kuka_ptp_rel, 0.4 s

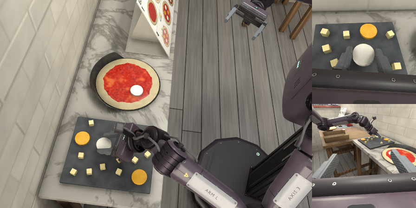R joints -51 55 47 132 -45 51 -138, 340 -195 214, 24 97 -7, 97 -23 10, 110. L joints 14 50 -10 101 -40 -44 -104, 625 369 62, 76 8 -65, 11 -99 0, 47. Torso joints 734. Base. Camera 410 675 905, 12 -52 -85, -93 -36 9

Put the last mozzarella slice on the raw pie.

L: PTP_REL {A1 8.93, A2 -6.57, A3 -7.17, A4 -0.05, A5 -2.40, A6 -5.80, A7 -0.45}
L: GRIP(42.6)
